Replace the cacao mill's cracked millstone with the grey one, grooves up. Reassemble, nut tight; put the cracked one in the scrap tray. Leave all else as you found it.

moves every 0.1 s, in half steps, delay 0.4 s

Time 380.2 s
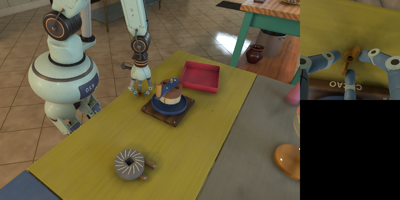C540 R495652453500600500581500559034t500474646i521512646m479512646e469507459

R525400484500504500500t500475500i524514500
R545414470500508500500
R564436457500510502500i505503499m495503499
R581462449500512502500
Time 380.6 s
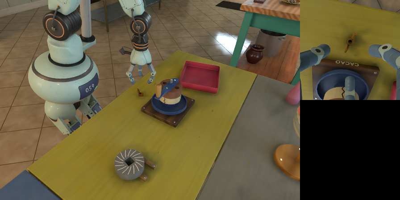C540 R496631453500600500581500559078t500451647i540523647m460523647e452496464

R589488443500514500500
R587504443500514500500
R583514447500512500500
R560534461500508498500
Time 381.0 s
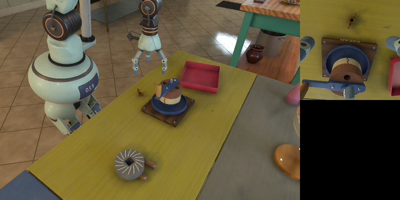C540 R507614446500600500584500554119t500432647i559534647m442534647e444493465

R536552477498506498500
R517564489
R504564498
R500552500
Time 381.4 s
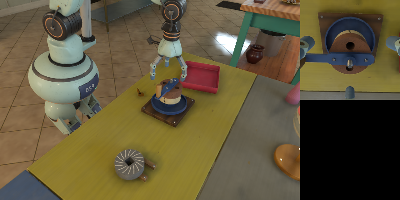C540 R525616434499600501589500546120t500432647i559534647m441534646e458500459

R500534500
R500518500
hold
hold
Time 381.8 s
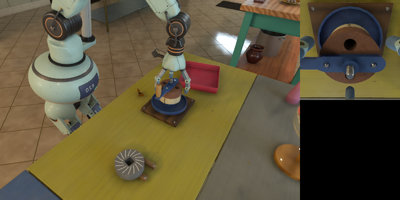C540 R528629432500600500590500544120t500432647i559534647m441534646e467507455

Rt500507499i495497500m505497500
Rt500513499i490494500m511494500
Rt500511500i490494500m511494500
Rt500506500i490494500m511494500
Rt500503500i490494500m510494500
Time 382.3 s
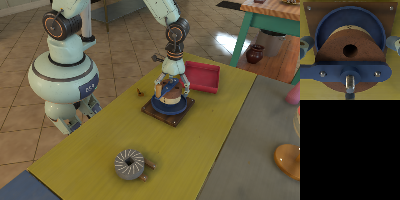C540 R528632432500600500590500544120t500432647i559534647m441534646e469509454

Rt500497500i493496500m506496500
Rt500509501i479488498m520489498
Rt500522498i467481492m532482492
Rt500526497i464480491m535481490
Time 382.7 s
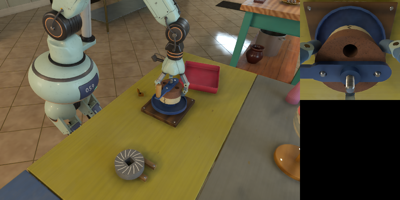C540 R528632432500600500590500544096t500444647i549528647m452528646e469509454

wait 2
R498488500t500524497
R498474500
R500452500
R500434500
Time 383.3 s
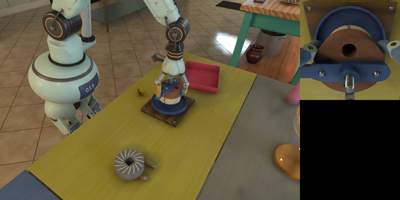C540 R528632432500600500590500544091t500445647i547526647m455525647e469509454

R498420500
R496424498
R491436493
R479452486
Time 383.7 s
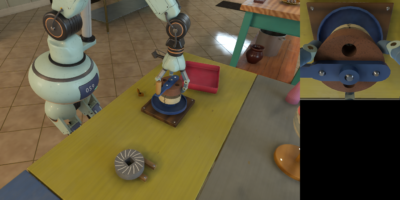C540 R528626432500600500590500544091t500445647i547526647m455525647e467507455

R456468474
R435480462
R418490451i466479490m534480490
R412496446
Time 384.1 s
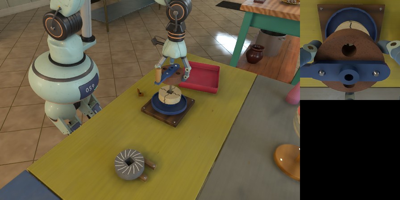C540 R527613431501600500590500544091t500445647i547526647m455526647e460502458

R408498446
R408502446500500502500
R416518449
R424540453
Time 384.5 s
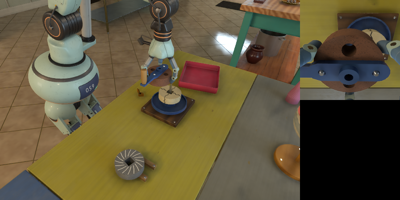C540 R512610422501600500590499544091t500444647i547526647m455525647e451497457

R439564465
R458584474
R477594486
R490598495
